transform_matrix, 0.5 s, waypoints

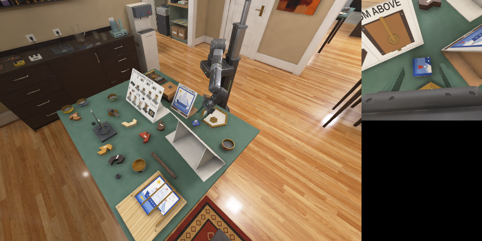R 450 686 908, 63 3 -78, 4 -100 0, 74. Base. Camera 780 1439 1728, -16 -66 -73, -97 24 -1
matrix: 0.776 0.040 0.630 0.450 0.029 -0.999 0.028 0.686 0.630 -0.004 -0.776 0.908; gripper: 0.074
base: 0.000 0.000 0.000

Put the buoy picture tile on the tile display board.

matrix: 0.776 0.040 0.629 0.480 0.029 -0.999 0.029 0.689 0.630 -0.004 -0.777 0.838
